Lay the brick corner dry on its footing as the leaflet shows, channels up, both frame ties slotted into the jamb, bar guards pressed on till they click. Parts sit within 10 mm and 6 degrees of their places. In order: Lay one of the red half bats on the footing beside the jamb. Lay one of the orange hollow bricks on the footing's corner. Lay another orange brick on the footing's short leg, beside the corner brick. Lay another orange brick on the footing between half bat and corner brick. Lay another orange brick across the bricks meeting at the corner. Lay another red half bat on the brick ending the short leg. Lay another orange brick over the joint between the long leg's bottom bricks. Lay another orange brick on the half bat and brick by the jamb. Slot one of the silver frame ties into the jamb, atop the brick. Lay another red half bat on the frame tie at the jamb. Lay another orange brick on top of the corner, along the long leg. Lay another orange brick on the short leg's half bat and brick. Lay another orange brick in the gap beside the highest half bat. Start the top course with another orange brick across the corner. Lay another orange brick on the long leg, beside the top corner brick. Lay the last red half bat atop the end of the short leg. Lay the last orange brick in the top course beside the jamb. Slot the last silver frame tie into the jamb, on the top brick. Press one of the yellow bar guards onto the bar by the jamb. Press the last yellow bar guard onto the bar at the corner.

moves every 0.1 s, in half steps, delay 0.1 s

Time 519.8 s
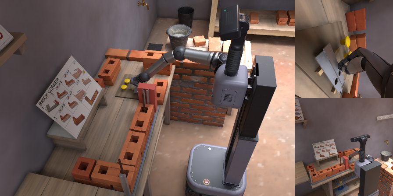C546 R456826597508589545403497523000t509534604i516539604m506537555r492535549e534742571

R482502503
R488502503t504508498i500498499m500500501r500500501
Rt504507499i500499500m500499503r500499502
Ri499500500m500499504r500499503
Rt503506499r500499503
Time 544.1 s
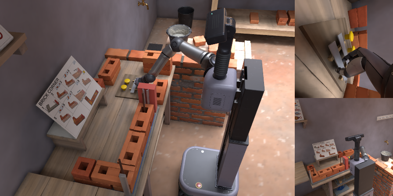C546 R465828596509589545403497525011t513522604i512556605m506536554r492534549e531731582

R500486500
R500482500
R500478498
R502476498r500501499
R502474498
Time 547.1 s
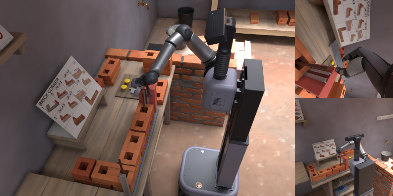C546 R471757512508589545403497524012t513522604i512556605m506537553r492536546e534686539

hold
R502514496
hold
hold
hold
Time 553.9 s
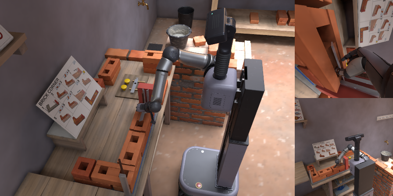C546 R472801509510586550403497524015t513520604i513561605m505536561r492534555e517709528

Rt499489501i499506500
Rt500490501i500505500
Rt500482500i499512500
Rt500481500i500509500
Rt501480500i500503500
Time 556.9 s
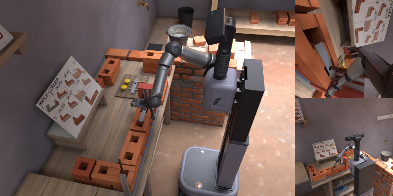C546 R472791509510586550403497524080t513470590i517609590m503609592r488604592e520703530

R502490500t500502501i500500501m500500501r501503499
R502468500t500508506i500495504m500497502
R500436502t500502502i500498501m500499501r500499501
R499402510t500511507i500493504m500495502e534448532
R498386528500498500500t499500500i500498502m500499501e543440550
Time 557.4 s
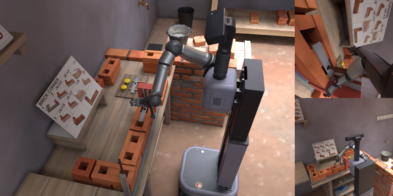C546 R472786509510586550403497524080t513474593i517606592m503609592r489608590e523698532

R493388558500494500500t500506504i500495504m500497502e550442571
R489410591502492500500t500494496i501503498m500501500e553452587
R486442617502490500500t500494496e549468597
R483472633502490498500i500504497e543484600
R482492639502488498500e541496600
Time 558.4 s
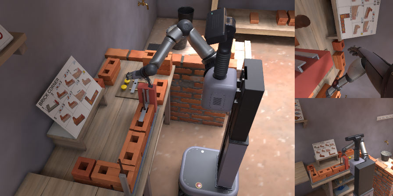C546 R466768552504585552401498511080t512471592i517607592m503607593r489608590e541692567

R488510643502488500500e549530581
R492510643502486500500e550534577
R498510642502486500500e552534571
R502512642502486500500
R506512642502486500500
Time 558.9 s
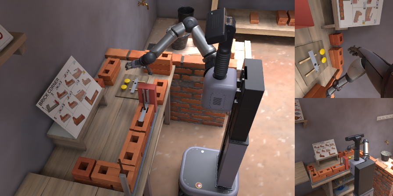C546 R464771581500585553400498502080t512471592i517607592m503607593r489608590e551698582

R512514642502486500500
R516514641502484500500
R522514641502484500500
R528512641502484500500e546538540
R536512638504482500500
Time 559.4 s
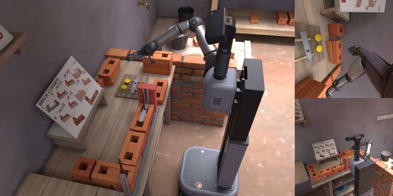C546 R467774610494584553400499491080t512471592i517607592m503607593r489608590e560704591

R544514638504482502500
R549514634504482502500
R557514631504482502500
R565516627504480500500
R575516624504480500500
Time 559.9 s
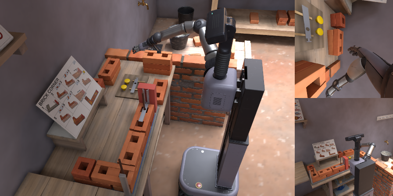C546 R475777637487584554402499479080t512471592i517607592m503607593r489608590e571716599

R585518620504478500500
R592516613504478500500
R598516607504478500500
R600516603504478500500
R593514591504480500500
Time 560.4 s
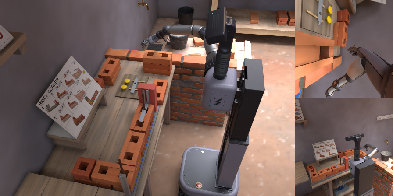C546 R492781660480583552406500466080t512471592i517607592m503607593r489608590e580731603

R576512574502484500500
R553506551502488502500
R529502526
hold
R504498502
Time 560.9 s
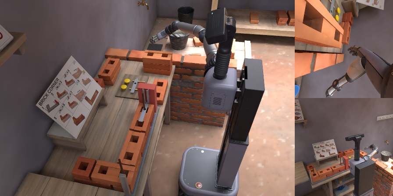C546 R505783673475582551410499457080t512471592i517607592m503607593r489608590e578734603

hold
hold
hold
hold
B500498504
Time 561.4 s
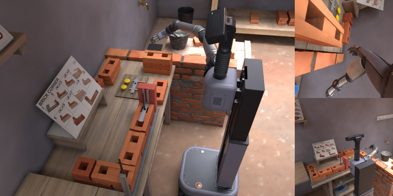C546 R505783673475582551410499457080t512471592i517607592m503607593r489608590e577734603

B499494513
B498488523
B497483533
B497478543
B496473552
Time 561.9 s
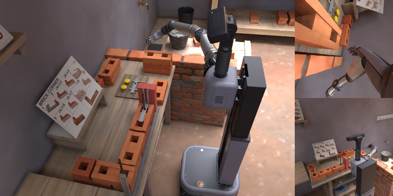C546 R491783671470582549414499449080t512471592i517607592m503607593r489608590e569734607

B496469560
B496466567
B496463573
B496461578
B496459582
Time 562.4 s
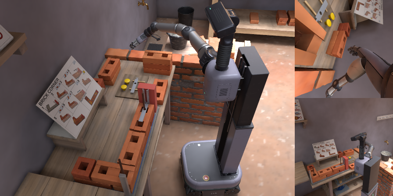C546 R456783659459582540429499429080t512471592i517607592m503607593r489608590e547734616

B496457584
B496456585
B496457585
B496458584
B495460581
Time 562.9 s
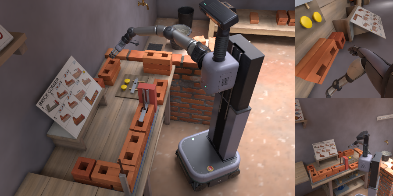C546 R417783633449582526453499411080t512471592i517607592m503607593r489608590e517734619

B495462576
B496464571
B497467565
B497471557
B496475549
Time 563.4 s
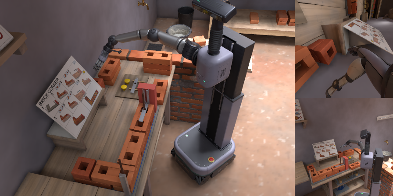C546 R392783604444582513477499403080t512471592i517607592m503607593r489608590e493734615

B497480540
B498485530
B499490519
B499495510
hold
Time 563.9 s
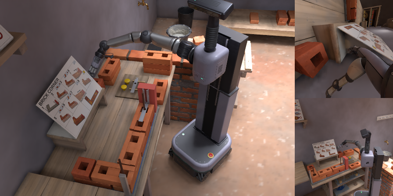C546 R384783591443582507486499401080t512471592i517607592m503607593r489608590e483734612

hold
hold
hold
hold
hold
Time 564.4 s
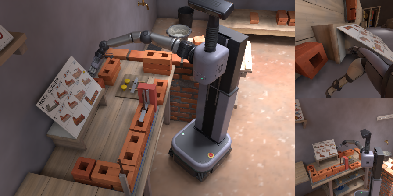C546 R385783591443582507486499401080t512471592i517607592m503607593r489608590e483734612

hold
R504500498
R502512498e498516498
R502528500e500532498
R502548500e500550498
R502562500e498560498
R502564498e500558496
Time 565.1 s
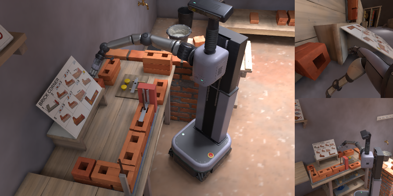C546 R385790591443582507486499401080t512471592i517607592m503607593r489608590e483740611

R502562498e500556496
R504556498e500556498
R504550500e500558500
R504540500e502554502
R502524500e502538502
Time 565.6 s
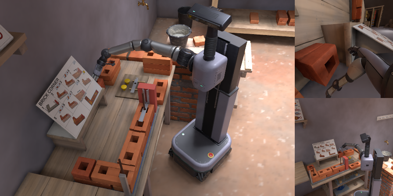C546 R385801591443582507486499401080t512471592i517607592m503607593r489608590e483751611

hold
hold
hold
hold
hold
R504512504
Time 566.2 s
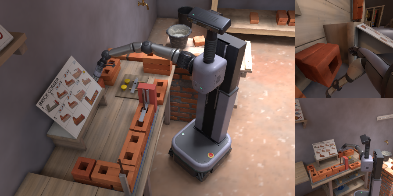C546 R385803591443582507486499401080t512471592i517607592m503607593r489608590e483754612

R504524508
R503536510502502500500
R502542508
R502542502
R502538502
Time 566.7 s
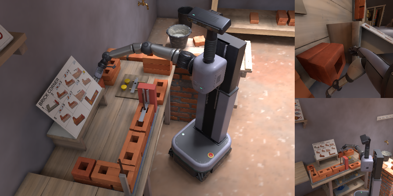C546 R385809592443582508485500401080t512471592i517607592m503607593r489608590e483756611

R502526500
hold
hold
hold
Ri501499501
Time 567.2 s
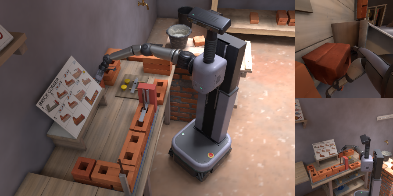C546 R385813592443582508485500401080t512471592i517608592m503607593r489608590e482757610

hold
Rt500505504i501500500m500495504r500494504
hold
Rm500495504r500494504
Rm500495503r500495503
Rm500495504r500495503
Rt500501501m500500499r500498502
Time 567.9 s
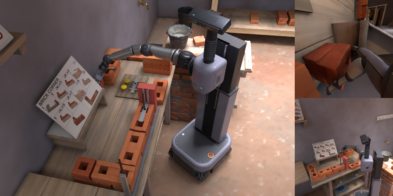C546 R385813592444582508485500401080t513476596i517608591m503602598r489601595e482757610

Rt500502501m500501499r500501499
Rt500503502
Rt500503502
hold
Rt500502501r500501500
hold
Rt501500500m500499500
Rt500507503i500494504m500495502r500498501
Rt501521506i500488506m500491502r501496502
Rt502531507i499483508m500488503r501495502
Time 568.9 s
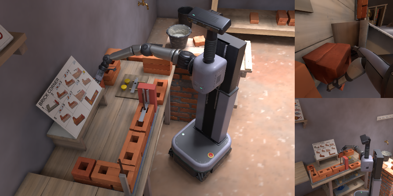C546 R385813592443582509485500401080t512482599i518607592m503602598r489602595e482757610

R502498500r500495502
R502498500t501526505m500487503r500495502
R502496498i500486507
R502494500m500486503
R502492500r501496502
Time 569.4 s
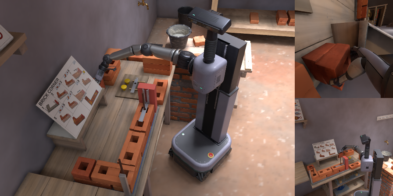C546 R385812592444582509485500401080t513490601i517603594m504600598r489598597e482757610

R502488500
R502484500
R502478500t499522504i500488505r500496502
R504468498
R504458498
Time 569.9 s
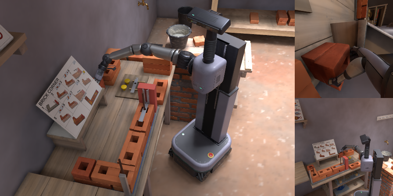C546 R384811593444582509485501401080t516490602i518601595m505599599r489595598e483756610

R506446498t496524504i500490505r501502499
R506430500
R506426498t495524504m498487503
R506432498r501498501
R506452498
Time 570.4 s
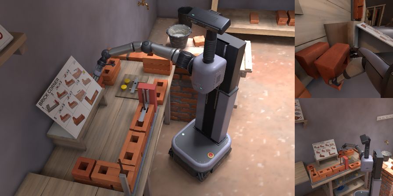C546 R385800592444582509485500401080t514490602i518602595m505599599r490596598e484753613

R504470500
Rt496523503i501490504r499502499
hold
hold
R506492498m498486502r500498501
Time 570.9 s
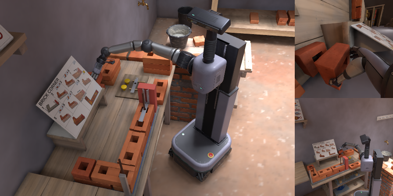C546 R385797592444582509485500401080t513490602i518601595m505599600r490597598e484752613

hold
hold
Rr500502499
B501507496
B502520489
Rt498522503i501492504r500498501 B503535481
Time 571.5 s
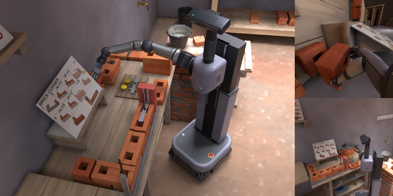C546 R386798593444582509484500401080t512490602i518601595m505599600r490597598e487752612

B504548475
B505557470
Rr500502499 B506562467
B507563466
B507561467
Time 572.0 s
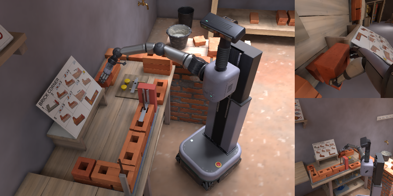C546 R409797590445582515474500404080t513490602i518601595m505599600r490596598e510752598

Rm498485502r500498501 B506555470
B504546475
B503533482
Rt498522503m497485503r500502499 B501518490
hold
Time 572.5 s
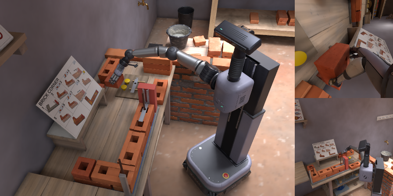C546 R424796586446582520466500406080t513490602i518601595m505599600r490595598e525752587

hold
Ri502492504r500499501
R504490496500500502500
R506488494
Rr500503499
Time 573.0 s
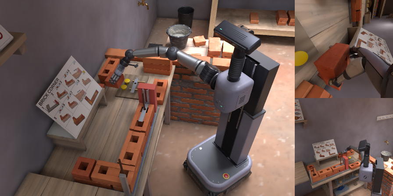C546 R424797586446582520466500406080t513490602i518601595m504599600r490596599e525752587

hold
hold
hold
R506468498
R506440496
R505402490500504502500
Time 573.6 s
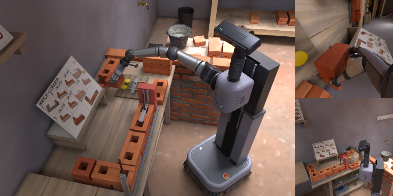C546 R424796586446582519466500406080t514490602i518601595m504599600r490599598e526751587

R507374482500510502500
R508362464500522502500t496526503i502490505m498481504r500493502
R511364445500532502500
R512388429502542502500
R514412421502548502500
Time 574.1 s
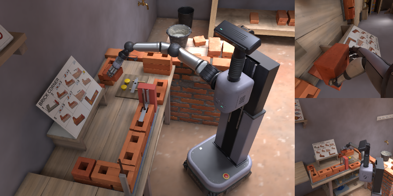C546 R424773581449582526455500410080t513490602i519600596m504599601r490593599e529744589

R517434415502552502500e506474498
R521448413500552504500
R527454410500552504500
R535458410500552506500
R545458409500552504500
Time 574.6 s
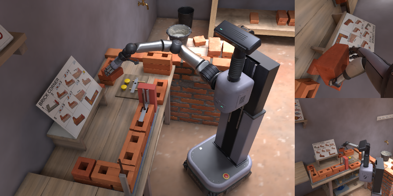C546 R428762565461581543427501431080t512489602i519600596m504598601r490592599e529737587

R553458407500552504500
R561460407500552502500
R569460404500552502500t498527503i501492504r500500501e491434442
R577460404502552502500
R585460401502552502500
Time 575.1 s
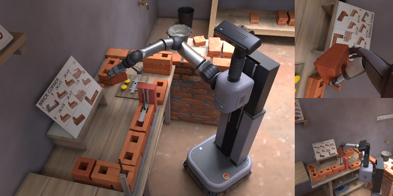C546 R439755547477581555408500461080t513489602i519601596m504598601r490592600e528724578

R593462399502550502500t498527503r500501500
R599464398502550502500r500503499
R605474396502550500500e499446408
R607484398502550500500e503448402
R609498398502548500500t498527503m497481503r500499500e504456398
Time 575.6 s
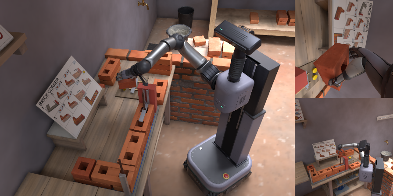C546 R457750527497580560400500495080t513490602i519601596m504599601r490595600e528711560

R605510402502546500500e505464400
R582538423502536500500
R555570449500524500500r500498501
R529598476
R514612491e471530484
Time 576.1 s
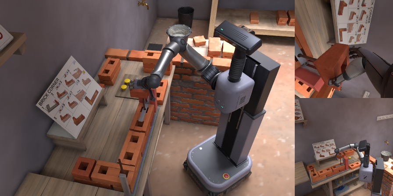C546 R474757511512579560402500520080t514490602i518601596m504598601r490593600e527708546

R506616498i501492504r500502499e467536488
R504614498e465540486
R504606500
R506596502t496527503m498481503r500499501
R506578506r500497501
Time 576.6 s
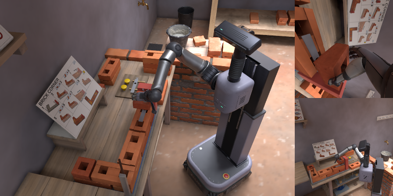C546 R475780511513579559402500522080t514490602i518601596m504599601r490594599e521715543

R506560506r500499500
R504542506i502492504r500502499
R504528502r500502500
R504514500r500499501
Rr500499500
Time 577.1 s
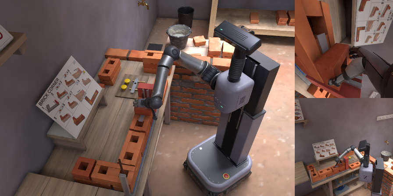C546 R475792512513579559402500521080t514490602i518601596m504599601r490594600e519718541

Rt496528503r500502499
hold
Rr500499500
hold
R504502500502500498500t498514502i501496502m499490502r500499500
Rt501500500i500500501m500499500r500502500
Rt500498499i500501499m500501499r500504499
Rt499497499i501502498m500502498r500504498
